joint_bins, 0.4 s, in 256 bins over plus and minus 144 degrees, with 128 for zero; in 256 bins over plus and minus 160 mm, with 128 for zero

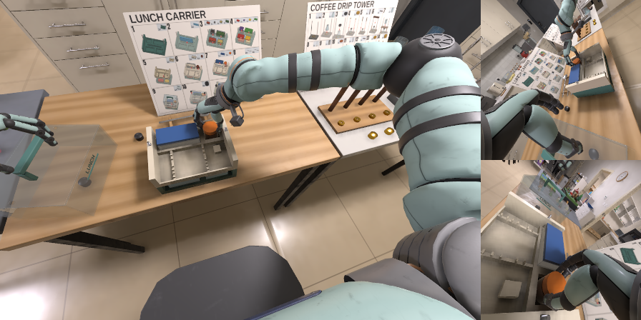R joints 96 57 -88 104 94 -43 25, 537 -57 98, 0 1 -100, 53 85 1, 38, tips 13 13 105, 18 63 105, 4 64 106. L joints 135 106 -123 124 126 -50 -1, 449 282 213, 0 0 -100, -67 74 0, 61, tips 13 -3 104, 18 -76 105, 3 -76 106. Torso joints 172. Base. Camera 179 -22 511, 47 -19 -86, -28 -96 6

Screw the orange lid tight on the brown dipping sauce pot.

128 128 128 128 127 128 129 70 128 132 126 128 124 127 128 124 127 128 128 128 128 128 128 128 191 128 128 128 128 128 128 128 128 128 128 128 128 128
